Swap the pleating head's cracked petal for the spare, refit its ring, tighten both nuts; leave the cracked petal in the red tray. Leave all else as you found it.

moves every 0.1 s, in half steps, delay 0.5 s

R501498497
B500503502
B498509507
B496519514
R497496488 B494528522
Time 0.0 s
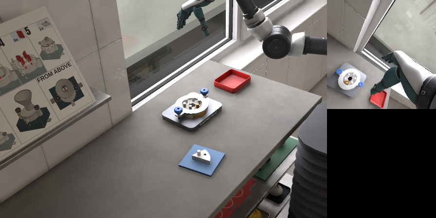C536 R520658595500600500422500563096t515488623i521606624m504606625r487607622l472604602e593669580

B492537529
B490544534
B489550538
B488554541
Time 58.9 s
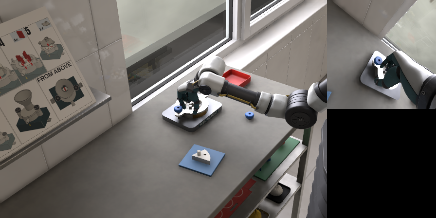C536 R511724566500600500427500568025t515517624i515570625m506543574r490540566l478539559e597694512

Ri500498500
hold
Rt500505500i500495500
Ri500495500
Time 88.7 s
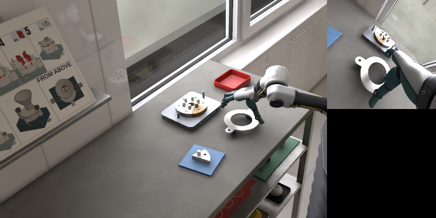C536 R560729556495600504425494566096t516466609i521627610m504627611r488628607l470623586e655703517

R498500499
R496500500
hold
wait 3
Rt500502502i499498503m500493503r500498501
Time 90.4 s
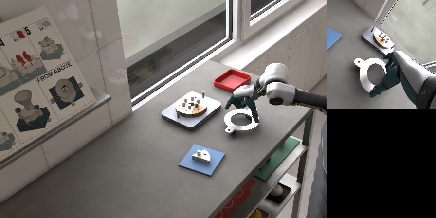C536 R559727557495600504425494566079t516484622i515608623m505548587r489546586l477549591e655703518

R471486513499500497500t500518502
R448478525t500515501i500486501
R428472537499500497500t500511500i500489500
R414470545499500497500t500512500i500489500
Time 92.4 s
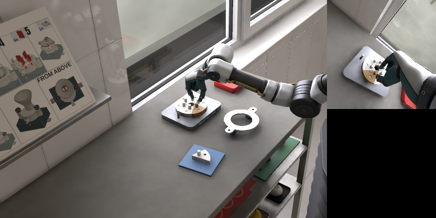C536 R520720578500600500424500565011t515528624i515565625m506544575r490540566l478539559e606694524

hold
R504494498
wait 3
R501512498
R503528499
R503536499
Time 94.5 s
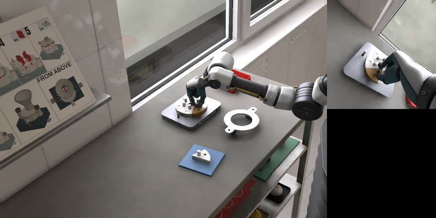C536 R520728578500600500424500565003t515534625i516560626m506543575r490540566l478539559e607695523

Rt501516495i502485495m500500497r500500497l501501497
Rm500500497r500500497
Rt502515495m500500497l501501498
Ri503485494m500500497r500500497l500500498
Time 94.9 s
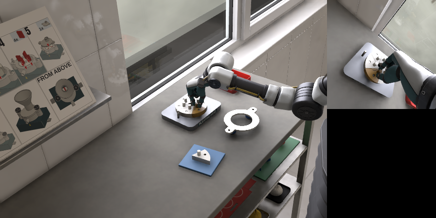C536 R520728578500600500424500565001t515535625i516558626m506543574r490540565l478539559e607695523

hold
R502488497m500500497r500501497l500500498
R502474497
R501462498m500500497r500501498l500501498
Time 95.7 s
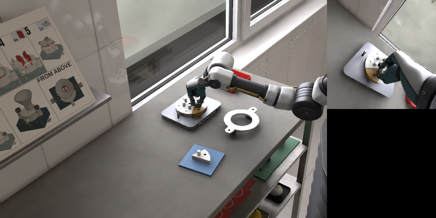C536 R520727578500600500424500565000t515536624i517557626m507544567r490540559l479540553e607695523

R548460560
R560472576497502501500
R565484587
R567492588500502500500
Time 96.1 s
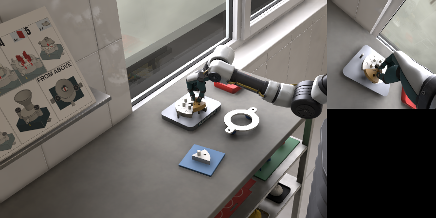C536 R521720579500600500424500565000t515536624i517557626m507544564r490541557l478541551e607694525

R567498588
R569504589
R567506588
R568510586
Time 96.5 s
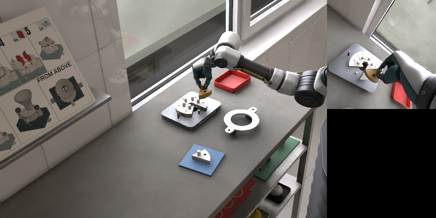C536 R529713590500600500424500565000t515536624i517557626m507545562r490542556l478542551e614690536

R566516585500502500500
R560518579
R551520567502502501500
R538518550
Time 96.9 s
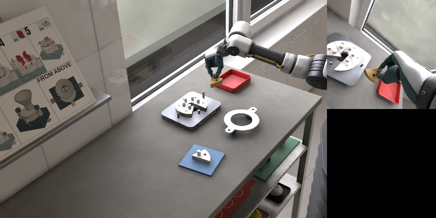C536 R542713608500600500425500566000t515536624i517557626m507545562r490542556l478542551e626682548

R526516531
R516510516
R509506505
R504502500
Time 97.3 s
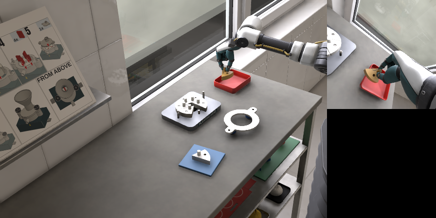C536 R555717625500600499425501566000t515536624i517557626m507545562r490542556l478542551e633675555

hold
hold
hold
hold
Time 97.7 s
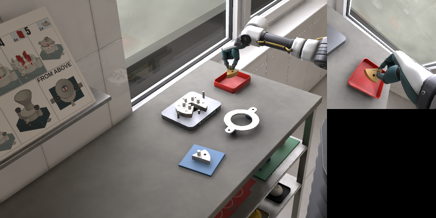C536 R561721633500600500425500567000t515536624i517557626m507545562r490542556l478542551e633673557

R500496496
hold
R500496496
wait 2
R498512496
R498528496
R499536495
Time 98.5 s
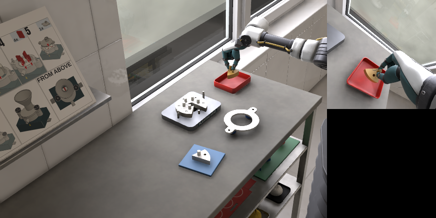C536 R561722634500600500426500567000t515536624i517557626m507545562r490542556l478542551e633673557

R499530497
R502528497
R502526497t503514495r499501500
R502514497
hold
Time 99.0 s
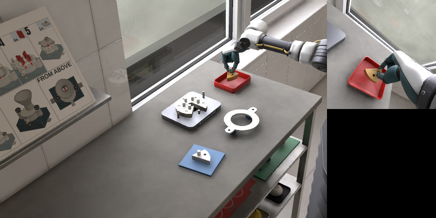C536 R560726633500600500425500567000t515536624i517557626m507545562r490542556l478542551e631674556

hold
hold
Rt501507498i501492498
Rt499500500i500499500
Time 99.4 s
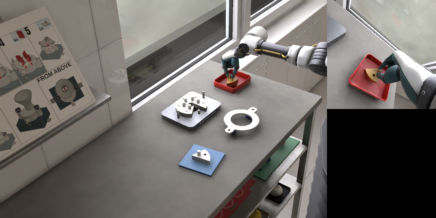C536 R561732634500600500426500567000t516536624i517557626m507545562r490542556l478542551e629676554

Rt500498500i500502500
Rt500496500i499504500
Rt500493499i499508499m500500502r500499502l500499501
Rt500494500m500499507r500499504l501497503
Rt499497500i499504500m500499505l500499504
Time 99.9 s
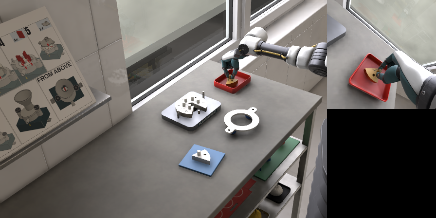C536 R560732633500600500425500567001t516536624i517557626m507545562r490543556l478542551e628676554

Ri499501500m500498505r500499506l501499503
R502488497m500498504l501500505
R502474497r500499505
R501462494m500500502r500500502l500500504
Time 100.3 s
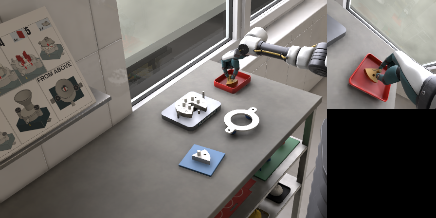C536 R560732633500600500425500567007t516531624i516562626m507545563r490542557l478542551e628676554

R497458489500498500500m500501502r500500502l500500502
R493462473501492503500
R484468449501486505500
R476476421502480508500m499501501
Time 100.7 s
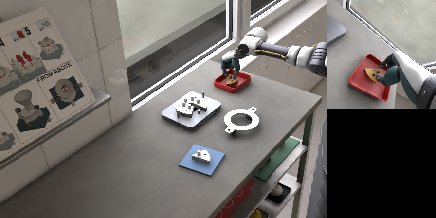C536 R561732633500600500426500567011t515528624i515566625m507542570r490541563l479539556e628676554

R469478399500474512500m499501501
R465482385500470512500m500501501
R461484380500468512500
R460488382501468514500
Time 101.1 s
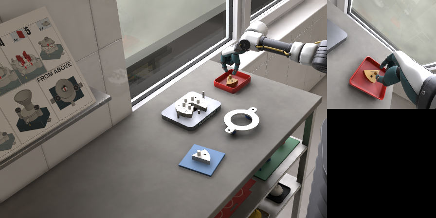C536 R560725632499600500424499565011t515528624i515566625m507542572r490541566l478539559e632675556

R459488384501468514500
R460490382499468513500
R460492382500470512500
R460492382502470513500
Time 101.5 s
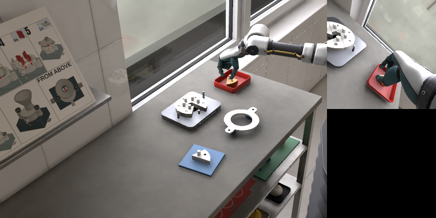C536 R554721614493600501415493552012t515528624i515566625m506543573r490541566l478539560e645675555

R460492382502468513500
R461492385502468513500
R459494384502468513500
R459496384502468513500
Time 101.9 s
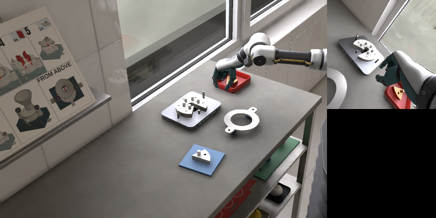C536 R545719591484599500407485532012t515528624i515566625m507543574r490541566l478539560e650679552

R457496383499468513500
R459498384500470512500
R459498384502470513500
R461500385502468513500
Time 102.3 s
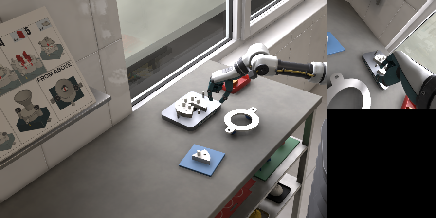C536 R537718568476597497404476512012t515528624i515566625m507543574r490541566l478539560e648688543

R461502387502468513500
R465504397500472512500
R470508413501478510500
R477512436500482507500
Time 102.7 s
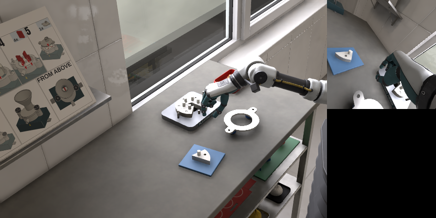C536 R529718545469595492406468491012t515528624i515566625m507543574r490541566l478539560e640699529

R488518461501488503500
R497518482499494502500
R499514495
R501508498
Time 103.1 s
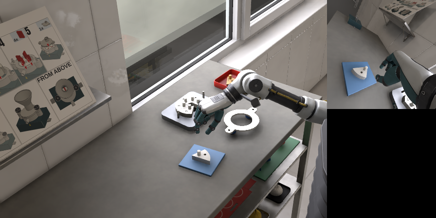C536 R521719522463592486413461471012t515528624i515566625m507543574r490541566l478539560e631706511

hold
hold
R499496497
hold
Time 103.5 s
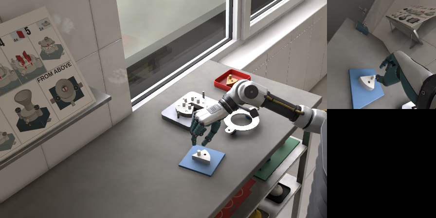C536 R518722513461591483417458463012t515528624i515566625m507543574r490541566l478539560e627707504

hold
hold
R500498500
R500500500
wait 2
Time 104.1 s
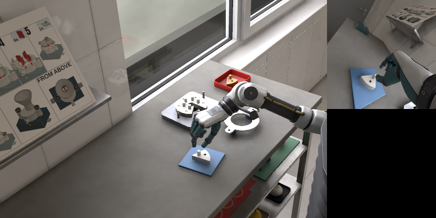C536 R518723513461591483417458464012t515528624i515566625m507543574r490541566l478539560e627707504

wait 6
R497504498507498488500
R493512496513496473500
R489516496517494466500
R491518495516494468500
R495522497510496478500
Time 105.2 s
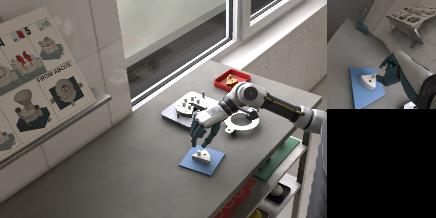C536 R518724513461591483417458464012t515528624i515566625m507543574r490541566l478539560e627707504

R499522497
R503516499
hold
hold
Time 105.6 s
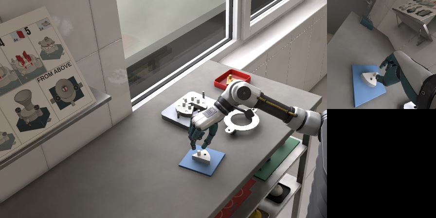C536 R517726513475596488413472459012t515528624i515566625m507543574r490541566l478539560e619706500

Rt500504500i500495500
hold
Rt500504500i501495500
Rt500504500i501495500
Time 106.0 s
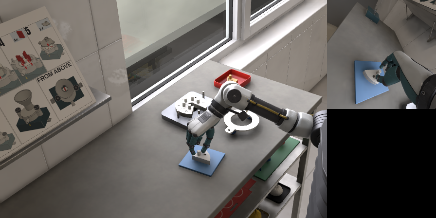C536 R517731514484598492412482456012t515528624i515566625m507543574r490541566l478539560e615705498

Ri500499500
Rt500503500
Rt500504500
Rt500499500i500498500
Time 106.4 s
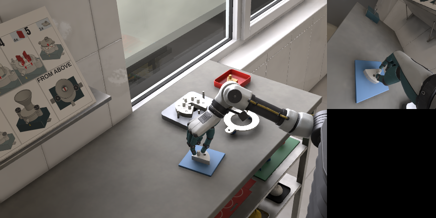C536 R517731514484598492412482456007t515531624i515562626m507543574r490541566l478539560e615705498

Rt500504498i501492498m500500499r500500499l501500499
Rt501509497i502487496m500500497r500500497l501500497
Rt500507498i501492498
Rt501508498m500500497r500500497l501500497
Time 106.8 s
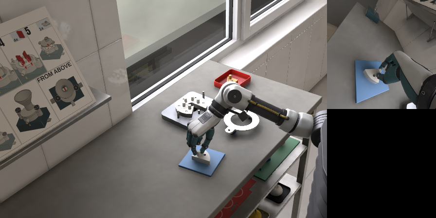C536 R517731514484598492412482457002t515536624i515561626m507544574r490541566l478539560e615705498

Ri501493498m500500497r500500497
Rm500500497l500500498
Ri501492497m500500497r500500497l500500498
Rt501508497m500500497l500500498
R499488502500504500500t501509497m500500497r500501497l500501498
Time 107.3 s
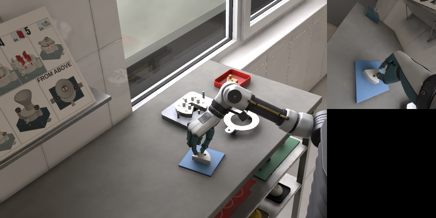C536 R517731514484598492412482457000t515536624i516558626m507544571r490540563l479539557e615705498

R501474510500512500500i501492497m500500497r500501497l500501498
R503462527500522500500m500500497
R504460544500532500500t501510497i501491497m500501498r500501498l500501499
R504462560500538500500m500501498l500501499
R505468568502540501500r500501499l500501499
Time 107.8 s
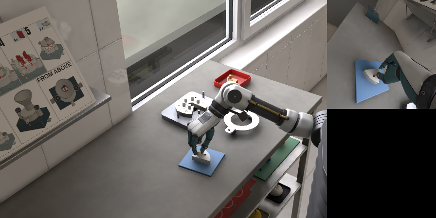C536 R517731514484598492412482457000t515536624i516558625m507544567r490540560l479540554e615705498

R506474569501540498500r500501499
R506476569501540498500i502490497
R505478570500540500500t501511497
R505480570502540501500i502489496
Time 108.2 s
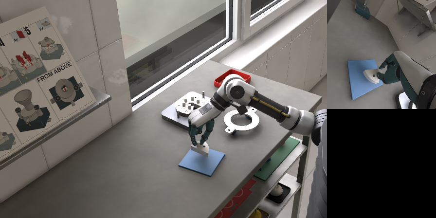C536 R517725520483598495406482472000t515536624i516558625m507545563r490542557l478541552e616705500

R505482570502540501500t501511496
R504482569502540501500t502512496i502488496
R504484572500540500500t502513495
R504486572501540498500
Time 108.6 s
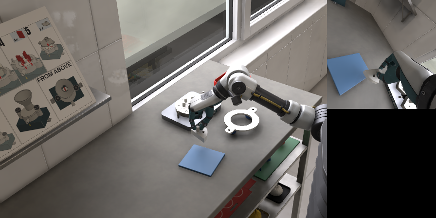C536 R518720535483599499401483499000t515536624i516558625m507545562r490543556l478542551e617705505

R506488573503540499500i501488495
R504488572502540501500
R505490570502540501500
R504494572500540500500
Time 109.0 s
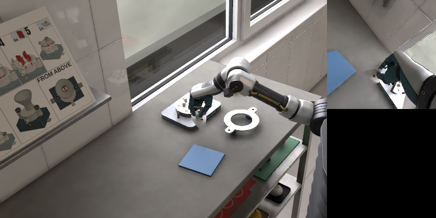C536 R519717550483598504405482526000t515536624i517558625m507545562r490543556l478542551e618704511

R505502563501536498500
R503508550501530498500
R503514530502520501500
R502518513502510501500
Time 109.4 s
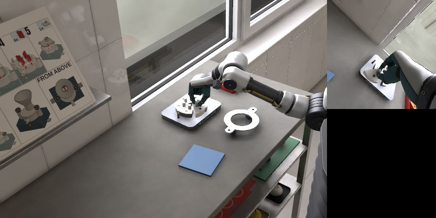C536 R520715565485598509416482551000t515536624i516558625m507545562r490543556l478542551e616701516

R502518501
R500514496
R500506496
R502500497
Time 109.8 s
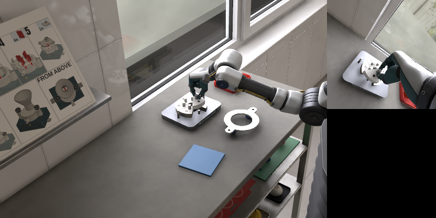C536 R521717577488599512429483569000t515536624i516558625m507545562r490543556l478542551e612698520

hold
hold
hold
hold
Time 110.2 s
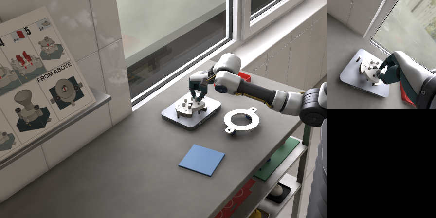C536 R521720578488598513431482570000t515536624i516558625m507545562r490543556l478542551e612699519

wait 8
R502496497498502499500
R501502498493508496500
R500506500490512494500
R500508500491510495500
R501508498
R502510497t503514495i502489496
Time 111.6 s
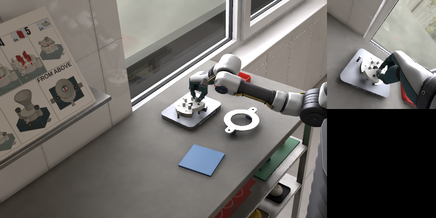C536 R521721578488598513431482570000t515536624i516558625m507545562r490543556l478542551e612699519

R502508497
R502508497
R501510498
R501510498
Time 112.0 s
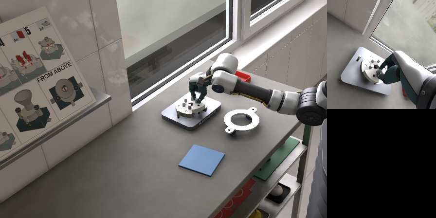C536 R521723578492599508435489575000t515536624i516558625m507545562r490543556l478542551e610698519

R502508497
R502506497500500500500
hold
hold
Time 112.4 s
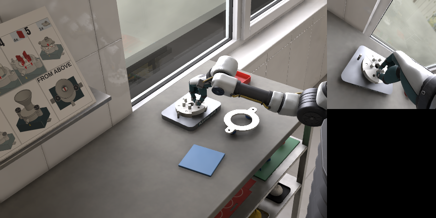C536 R521725578492599508435489575000t516537624i516558625m507545562r490543556l478542551e610698519

hold
Rt501507498i501493498
Rt500501500i500499500
Rt500498500i500502500
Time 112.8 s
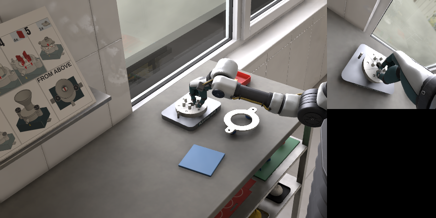C536 R521727578492599508435489575000t516537624i516558625m507545562r490543556l478542551e610698518

Rt500496500i499504500
Ri500503500
hold
Rt500498500i500501500m500499505r500500503l500498504
Rt500498500m500499504r500499503l500499503
R501492498t499497500i499502500m499499508r500498507l501498506
R501482498m499500505r500499504
R501470498t500489500i500511500m500500503r500500504l500500503
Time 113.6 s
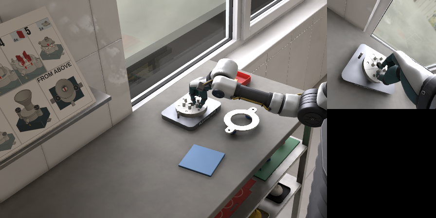C536 R521727578492599507435489575006t515533624i516562625m507545562r490543556l478542551e610698518

R501462498i500510500m500500502r500500502l500500502
R502464497m500500502r500500502
R501470498m500500502r500500502
R501476498m500500503l501500501
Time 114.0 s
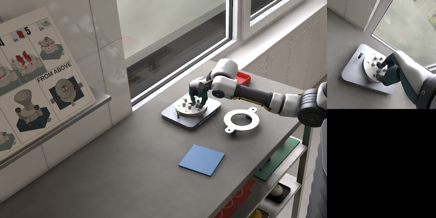C536 R521727578492599507435489575008t515531624i516563625m507544567r490541560l478540555e610698518

R501482498m500500502r500499501
R502488497r500499501
hold
hold
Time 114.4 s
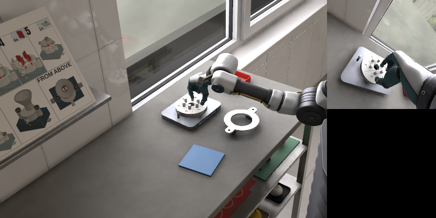C536 R521722578492599507435489575023t515521624i515574625m506543572r490541564l478539558e609698519

R501496498
hold
hold
Rt500495502i500507500m500501504r500500501
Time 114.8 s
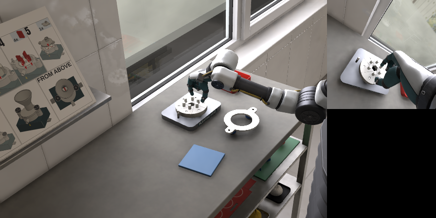C536 R521719578492599507435489575025t515520624i515575625m506543574r490540566l479539559e609697520

Rt500477501i501526497m499510521r499500511l500500503
Rt500459493i503540490m497542539r497520539l499504526
Rt499456484i505543483m498573531r494560546l495534545
Rt497467483i504527487m501571512r497584525l490575528
Rt500483487i503515490m499543495r500564501l491579496
Ri501506496m500520493r503530492l496546483
Rr501513493l500515488
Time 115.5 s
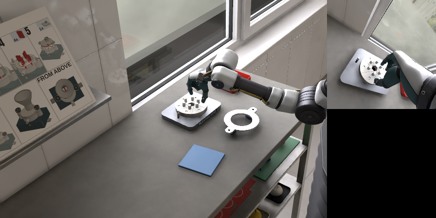C536 R521719578492599507435489575038t515512626i515584625m505545582r490539569l479539560e609697520

R503496495t501503502i500498502m500501501r500505498l501504496
R519496488500498500500t500503502i500498501m500499501
R537498475499496497500t500502502i500498502m500498502
R562500465498496496500t500502501i500498501m500499500
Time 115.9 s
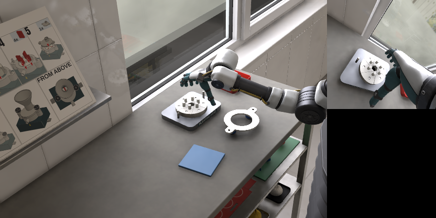C536 R521719578492599507435489575096t513465609i521627609m505622612r486617611l470607599e609697520

R577502455498494496500t500500501i500499501
R589506450498494496500
R594508446498492496500
R595510444498492496500t500500499
